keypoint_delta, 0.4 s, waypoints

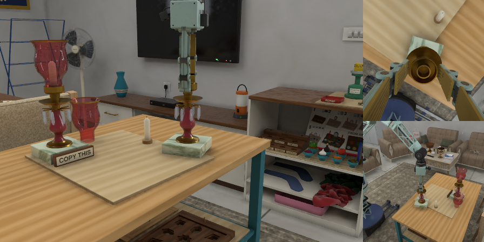R 20 156 1069, 0 100 0, 23 0 97, 68. Base. Camera 390, 0 26 97, 100 0 0

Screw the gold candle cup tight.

R500499500554501505447501497 B500499500
